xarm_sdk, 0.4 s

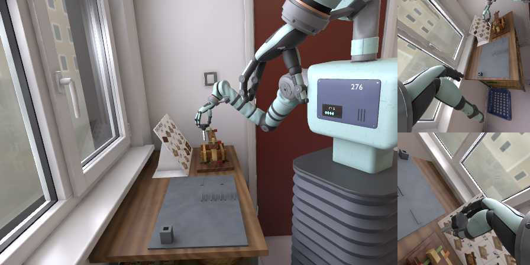R 242 -619 264, 7 1 -100, 98 -19 7, 35, tips 11 21 106, 20 69 107, 2 68 110. L 479 138 495, 0 0 -100, -34 94 0, 81, tips 13 10 103, 18 -89 104, 3 -90 105. Base. Camera 772 461 557, -40 -88 -27, -90 43 -8
right.set_servo_cartesian([242.3, -618.8, 263.9, 176.0, -1.1, 79.2])
right.set_gripper_position(369)
right.move_thumb(10.7, 20.9, 105.6)
right.move_index(20.3, 68.7, 107.4)
right.move_middle(1.8, 68.3, 109.6)
left.set_servo_cartesian([479.1, 138.4, 494.5, 179.9, -0.1, -160.1])
left.set_gripper_position(850)
left.move_thumb(12.7, 10.3, 103.3)
left.move_index(17.8, -89.0, 104.3)
left.move_middle(3.4, -89.5, 105.2)
base.move(0.0, 0.0, 0.0)

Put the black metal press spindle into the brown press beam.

right.set_servo_cartesian([169.8, -700.0, 256.5, 175.4, -1.1, 88.1])
right.set_gripper_position(215)
right.move_thumb(11.3, 30.7, 103.8)
right.move_index(20.4, 63.5, 107.2)
right.move_middle(2.4, 63.6, 108.4)
left.set_servo_cartesian([479.1, 138.4, 494.3, 179.9, -0.1, -160.1])
